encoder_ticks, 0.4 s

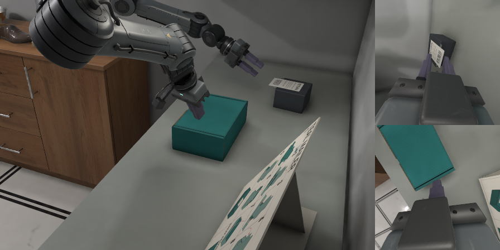R joints 46 51 -92 117 -33 -34 68, 343 -107 161, 24 39 -89, 86 -52 0, 0. L joints -15 17 9 88 -29 -7 -79, 493 319 128, 84 -29 -47, -44 15 -89, 30. Torso joints 586. Base. Camera 478 -994 670, -16 84 -52, 98 19 0
2576,2632,996,3381,1675,1656,2825,0,1879,2242,2150,3053,1717,1972,1149,30,586,0,0,2048

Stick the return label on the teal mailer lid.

2576,2632,996,3381,1676,1656,2824,0,1889,2213,2235,2995,1670,2059,1094,30,586,0,0,2048
